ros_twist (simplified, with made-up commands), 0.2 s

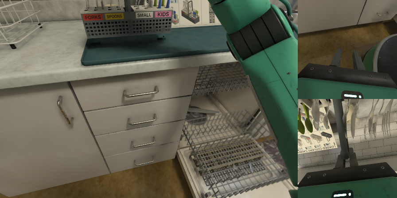R 676 37 1187, 92 16 -37, -17 99 0, 12. L 130 432 409, 72 -20 -66, -26 -97 1, 31. Base. Head -3 41. Camera 138 -3 1108, 75 -4 -66, -6 -100 0

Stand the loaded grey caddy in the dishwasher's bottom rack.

right_twist: {linear: {x: 0.000, y: 0.000, z: 0.000}, angular: {x: 0.00, y: 0.00, z: 0.00}}
right_gripper: {position: 0.000}
left_twist: {linear: {x: 0.000, y: 0.000, z: 0.000}, angular: {x: 0.00, y: 0.00, z: 0.00}}
left_gripper: {position: 0.031}
cmd_vel: {linear: {x: 0.000, y: 0.000}, angular: {z: -0.01}}
head: {pan: 0.00, tilt: 0.00}
